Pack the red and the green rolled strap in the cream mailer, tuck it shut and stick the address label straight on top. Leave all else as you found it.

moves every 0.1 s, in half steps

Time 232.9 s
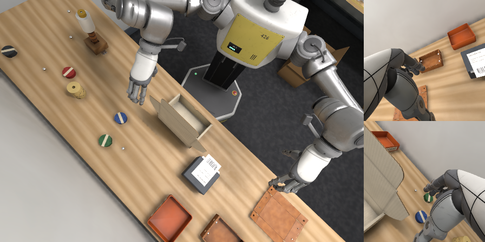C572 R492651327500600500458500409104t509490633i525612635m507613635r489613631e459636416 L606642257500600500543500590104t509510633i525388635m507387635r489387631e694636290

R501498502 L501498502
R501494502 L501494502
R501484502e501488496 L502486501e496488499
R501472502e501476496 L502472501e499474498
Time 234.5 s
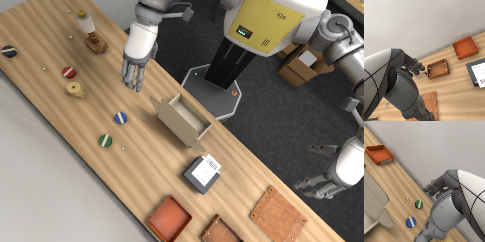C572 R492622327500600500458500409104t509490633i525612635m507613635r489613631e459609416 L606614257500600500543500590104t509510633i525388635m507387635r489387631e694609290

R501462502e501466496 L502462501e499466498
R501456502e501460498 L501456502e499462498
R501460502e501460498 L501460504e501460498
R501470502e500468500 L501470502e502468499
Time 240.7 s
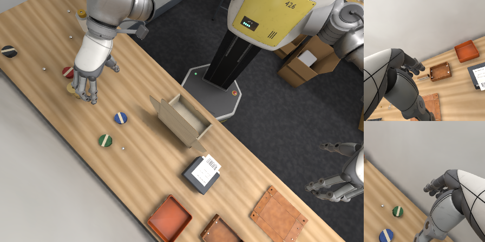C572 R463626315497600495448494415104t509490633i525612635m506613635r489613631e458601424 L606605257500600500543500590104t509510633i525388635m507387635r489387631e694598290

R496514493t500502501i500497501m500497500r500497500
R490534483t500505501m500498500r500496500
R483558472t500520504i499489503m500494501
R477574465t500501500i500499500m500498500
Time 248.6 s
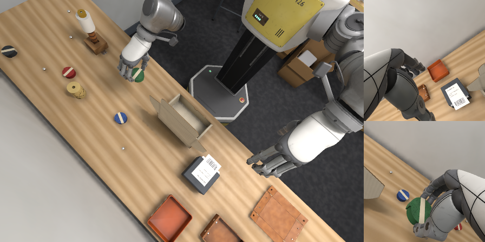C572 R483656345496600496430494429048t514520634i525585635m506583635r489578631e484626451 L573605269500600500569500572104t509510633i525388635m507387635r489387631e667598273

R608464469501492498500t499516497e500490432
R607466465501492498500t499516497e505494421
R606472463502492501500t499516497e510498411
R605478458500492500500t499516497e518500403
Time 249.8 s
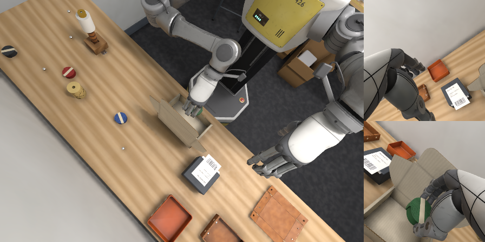C572 R540662313497600497444495418048t513519634i525585635m506583635r489578631e499633402 L573605269500600500569500572104t509510633i525388635m507387635r489387631e667598273

R518586465498494499500t499516497e525548490
R508574477498494499500t499516497e519540499
R502552486t499516497e509526505
R500532494t499516497
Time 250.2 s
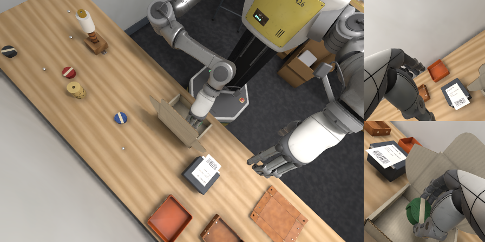C572 R543678307497600496447495415048t513519634i525585635m506583635r489578631e503641400 L573605269500600500569500572104t509510633i525388635m507387635r489387631e667598273

R500514500t499516497
R499502504498500499500t499516497
Rt499516497
Rt499516497
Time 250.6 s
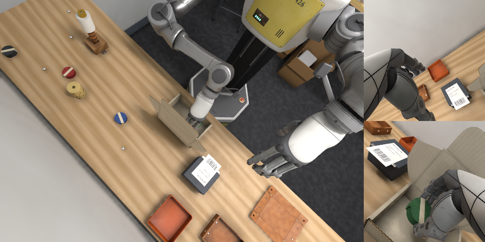C572 R543680307497600496447495415048t513519634i525585635m506583635r489578631e503642401 L573605269500600500569500572104t509510633i525388635m507387635r489387631e667598273

Rt499516497
Rt499516497
R499498504t499516497m500491498
R497498503t499516497
Rt499516497
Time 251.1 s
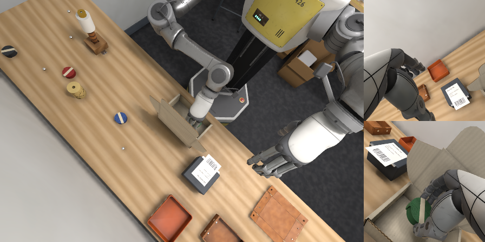C572 R543680307497600496447495415048t513519634i525585635m506583635r489578631e503642401 L573605269500600500569500572104t509510633i525388635m507387635r489387631e667598273

Rt499517497
Rt499517497
Rt499516497
R498516501t499516497
R494540500t499516497
R492562498t499517497
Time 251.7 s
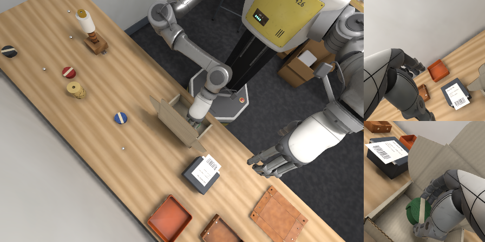C572 R542684307497600496447495415048t513519634i525585635m506583635r489578631e504644402 L573605269500600500569500572104t509510633i525388635m507387635r489387631e667598273

R491572495t499517497
R493568496t499516497e512530509
R496554499t499516497e509522506
R499542502t499516497e509518505
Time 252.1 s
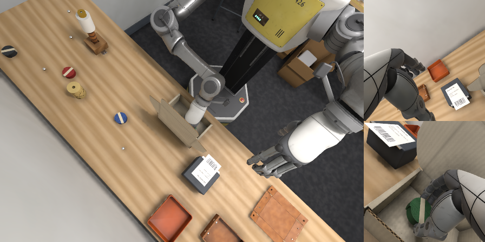C572 R541698305497600496447495415048t513519634i525585635m506583635r489578631e506651404 L573605269500600500569500572104t509510633i525388635m507387635r489387631e667598273

R499534502t499517497
R499518502t499517497
Rt499516497
R499498502t498516497
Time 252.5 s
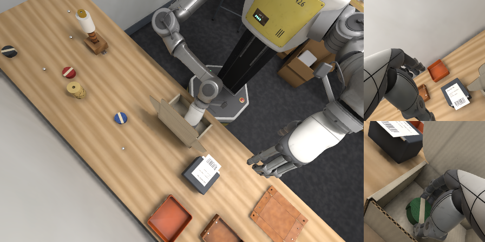C572 R541703305497600496447495415048t513519634i525585635m506583635r489578631e507653405 L573605269500600500569500572104t509510633i525388635m507387635r489387631e667598273

Rt498516497
Rt499514498i500494500m500492498
Rt499506499i500497500m500497499
R501496504t500499500i499500500m500501500
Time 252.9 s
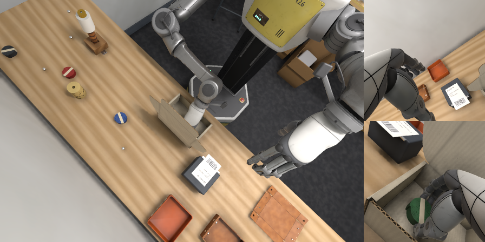C572 R541703305497600496447495415049t513519634i525585635m506583635r489578631e507653405 L573605269500600500569500572104t509510633i525388635m507387635r489387631e667598273

Ri500501500r500501500
R503494505m500501500r500502500
R503488505t500499500i500501500m500501500r500502500
R503478505t500498500i500503500m500502500r500503500
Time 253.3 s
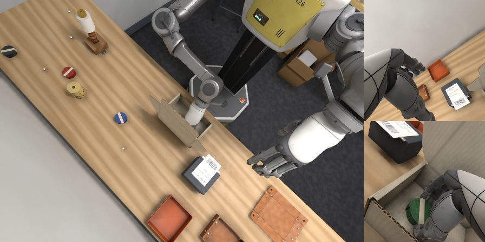C572 R541702306497600496447495415052t513517634i525586635m506585635r489580631e507653405 L573605269500600500569500572104t509510633i525388635m507387635r489387631e667598273

R504448507t499493500i500506500m500505500r500507500
R508416510t499491500i500509500m500508500r500513500e483460487
R514396518t498490500i500510500m500510500r500515500e479450484
R516390525500502500500t498490500i500510500m500511500r500514500e481450485
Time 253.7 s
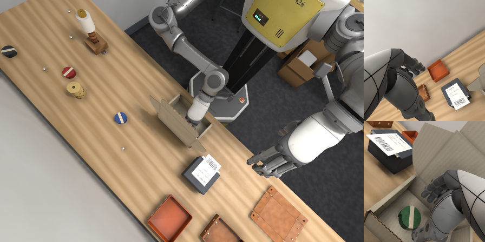C572 R543687307497600495447494415071t512508634i525596635m506594635r489593631e504646403 L573605269500600500569500572104t509510633i525388635m507387635r489387631e667598273

R508392533500506500500t498490500i500510500m500511500r500511500e482452491
R497396543502510501500t498490499i500508500m500511500r500510500e480452497
R482402551502514501500t499492499i500507500m500508500r500508500e478454506
R471406554502516501500e473454513
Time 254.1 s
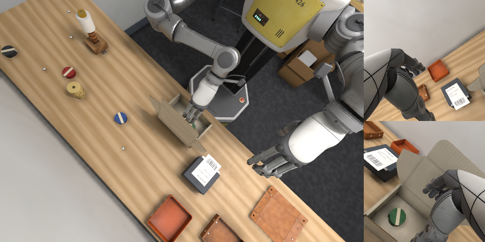C572 R542665315497600495441494419096t510496634i525608636m506607635r489607632e500636403 L573605269500600500569500572104t509510633i525388635m507387635r489387631e667598273

R455414558502518501500i499500500e462430527
R442424561502518501500i500499500e448398546
R429438561502520499500e450408561
R419454563502522499500e454416577
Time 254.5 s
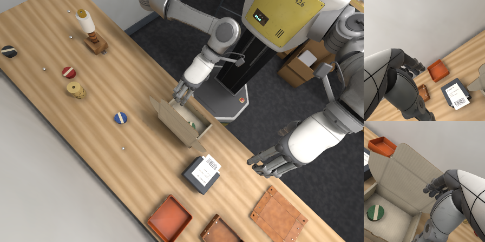C572 R531650327496600496431494428099t509493633i525609636m506609635r489609632e490620412 L573605269500600500569500572104t509510633i525388635m507387635r489387631e667598273

R409472560500520500500e462436585
R404484557500520500500e469462589
R402498554500520500500
R399506549502518501500
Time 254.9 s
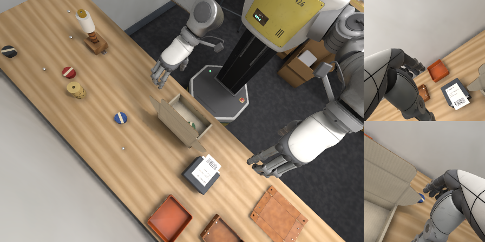C572 R511646339496600496421495439099t509493633i525609636m506609635r489609632e483611431 L573605269500600500569500572104t509510633i525388635m507387635r489387631e667598273

R400516545502516501500
R399520543500516500500
R400526539499516502500
R403530538499516502500
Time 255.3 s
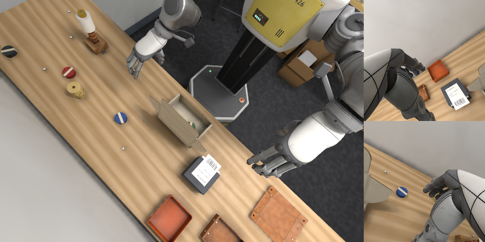C572 R489651348496600497415495448099t509493633i525609636m506609635r489609632e482612446 L573605269500600500569500572104t509510633i525388635m507387635r489387631e667598273

R403534536499516502500
R401534535499516502500
R402536533499514502500
R404538532499514502500
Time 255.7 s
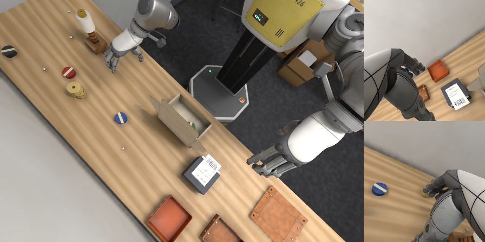C572 R468658355495600498409495458099t509493633i525609635m506609635r489609632e482614456 L573605269500600500569500572104t509510633i525388635m507387635r489387631e667598273

R405542530500514500500
R403542527500514500500
R403542527498514501500
R404542526498514501500
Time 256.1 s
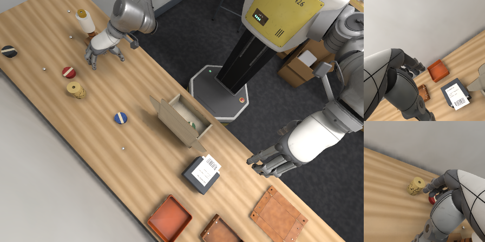C572 R447667361496600498406496467099t509493633i525609635m506609635r489609632e483618460 L573605269500600500569500572104t509510633i525388635m507387635r489387631e667598273

R404542526499514502500e502516492
R404542524499514502500e501516482
R404540524499514502500e500520471
R403540521499516502500e502526463
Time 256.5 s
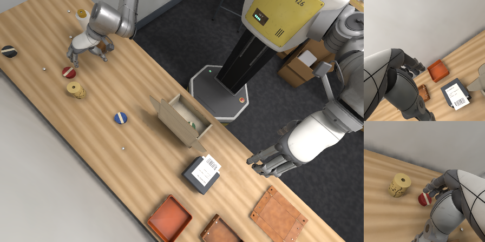C572 R426676366496600499403496477099t509493633i525609635m506609635r489609632e483621458 L573605269500600500569500572104t509510633i525388635m507387635r489387631e667598273

R403538521499516504500e502528455
R405538522499514504500e502524449
R421530518499512502500
R444518509499510502500
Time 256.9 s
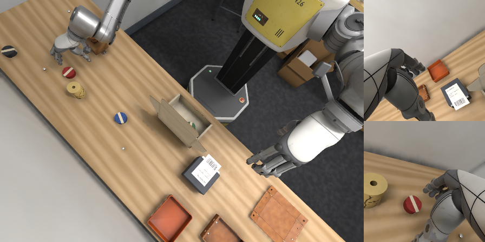C572 R406685371496600499401496487099t509493633i525609635m506609635r489609632e483625450 L573605269500600500569500572104t509510633i525388635m507387635r489387631e667598273

R472506503
R492500500
hold
hold
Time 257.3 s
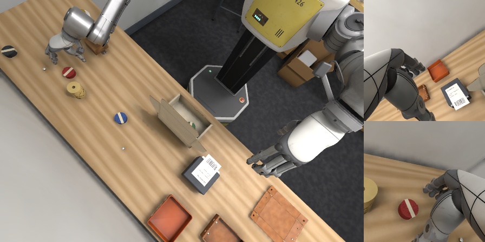C572 R401686372495600499401495490099t509493633i525609635m506609635r489609632e484626446 L573605269500600500569500572104t509510633i525388635m507387635r489387631e667598273

hold
hold
R504498499
R507498498
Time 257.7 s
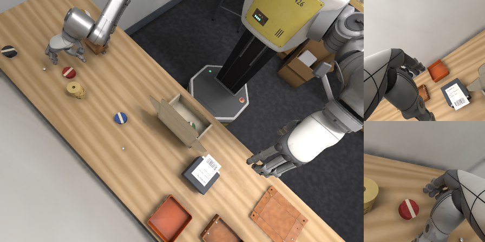C572 R402686371495600499401495490099t509493633i525609635m506609635r489609632e484626446 L573605269500600500569500572104t509510633i525388635m507387635r489387631e667598273

hold
hold
R500498500t500502500
R485508494499496502500t501505501i500496500m500496500r500497500
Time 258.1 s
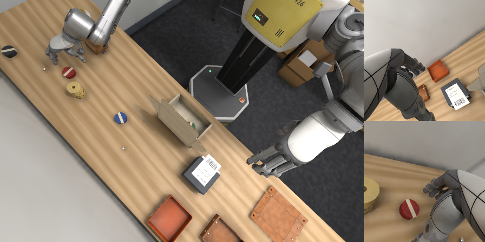C572 R401686371495600499401495489098t509495633i525609636m506609635r489609632e484626446 L573605269500600500569500572104t509510633i525388635m507387635r489387631e667598273

R470520490499494504500t501508501i500493500m500493500r500493500
R460536487500492506500t502510500i500491500m500490500r500491500
R462550488500490506500t502510500i500490500m500490500r500490500
R477556492t502510500i500490500m500489500r500490500
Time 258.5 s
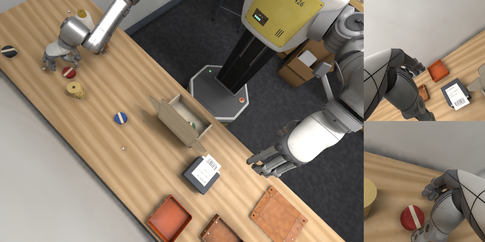C572 R393696368493600499402493483074t511507634i525596636m506596635r489598632e486631436 L573605269500600500569500572104t509510633i525388635m507387635r489387631e667598273

R492552498t502509500i500490500m500489500r500489500
R501542502t502510500i500490500m500489500r500489500
R503530503t502510500i500489500m500490500r500489500
R504514501499500502500t501509500i500495500m500495500r500495500
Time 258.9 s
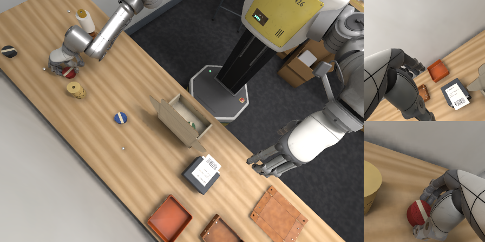C572 R392704368492600499402492483051t513517634i525584636m506584636r489583632e489636430 L573604269500600500569500572104t509510633i525388635m507387635r489387631e667598273

Rt500498500i500499500m500499500r500495500
Rt500505499i499497499m500498499r500496500
R503500503t501512498i499493499m500496499
Rt501517498i499491499m500495499
Rt501516498
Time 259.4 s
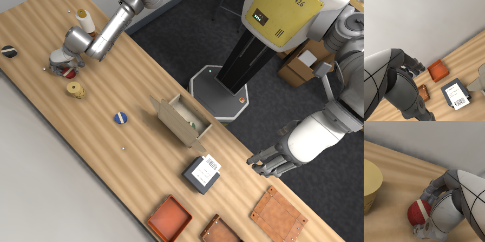C572 R392704368491600499402491483049t513518634i525583635m506584635r489579632e489637430 L573605269500600500569500572104t509510633i525388635m507387635r489387631e667598273

R503494503t501517498i499489499m500493499r500498500
R503478503t501517497
R504454501t501517497i499489498r500498500
R504426501t501517497e485460519
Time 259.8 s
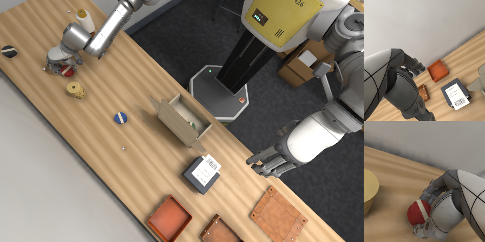C572 R392698368491600499402491483049t513518634i525582636m506583635r489577632e488635432 L573605269500600500569500572104t509510633i525388635m507387635r489387631e667598273

R504410501t501517497e485452519
R503410503t501517497e486454513
R504422501t501517497
R504440499t501517497
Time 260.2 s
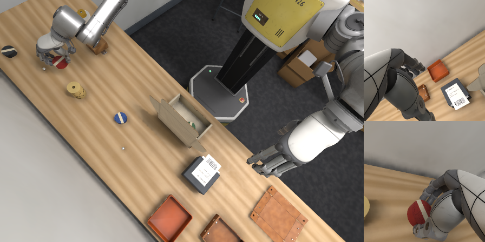C572 R393681368491600499402491483049t513518634i525582635m506583635r489577632e484625438 L573605269500600500569500572104t509510633i525388635m507387635r489387631e667598273

R502460501t501517497
R502480501t501517497
Rt501517497
R504496501t501517497
Rt501517497
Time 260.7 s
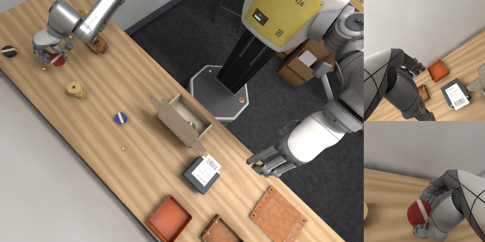C572 R393678368491600499402491483049t513518634i525582635m506583635r489577632e484623439 L573605269500600500569500572104t509510633i525388635m507387635r489387631e667598273

Rt501518497 B499501500
Rt500518497 B492505500
Rt500517497 B479513499
Rt500517497 B468521499
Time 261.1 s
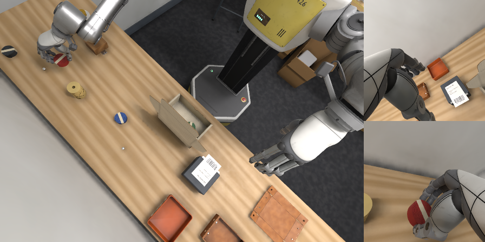C572 R398680369492600499402492483049t513518634i525582635m506583635r489577632e488623440 L577605270501600500569499572104t509510633i525388635m507387635r489387631e672598274

Rt500517497 B465523499
R512486503t500518497 B470519499
Rt500518497 B483511499
Rt500517497
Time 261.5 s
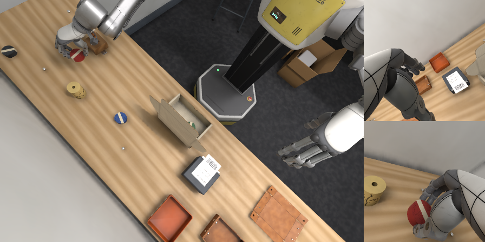C572 R413676374491600499402490484049t513518634i525582635m506583635r489577632e502623444 L593604274499600500569501572104t509510633i525388635m507387635r489387631e685598277

Rt500517497
Rt500517497
Rt500518497
Rt500518497
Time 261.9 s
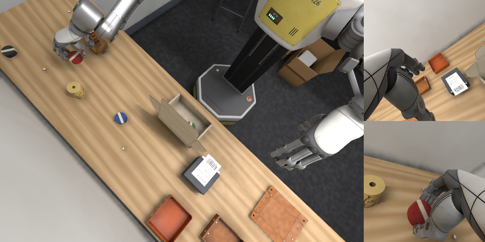C572 R410678373492600499402491484049t513518634i525582635m506583635r489577632e502623444 L590605273500600500569500572104t509510633i525388635m507387635r489387631e684598277

Rt500517497
Rt500517497
Rt500517497
Rt500518497
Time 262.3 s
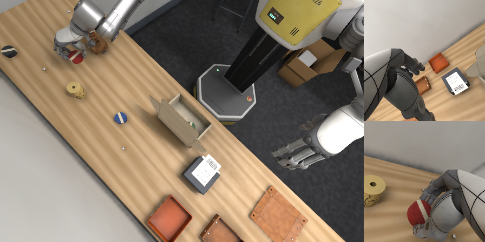C572 R410678373492600499402492484049t513518634i525582635m506583635r489577632e502623443 L590605273500600500569500572104t509510633i525388635m507387635r489387631e685598277

Rt500518497
R510494501t500517497 L504502501499502502500t500498501i500502501m500502500r500502500
R529492493500496500500t500517497 L495518496499510504500t501494501i500506501m500506500r500506500
R550488483500492500500t500517497 L486538492498518508500t501491500i500509500m500509500r500509500
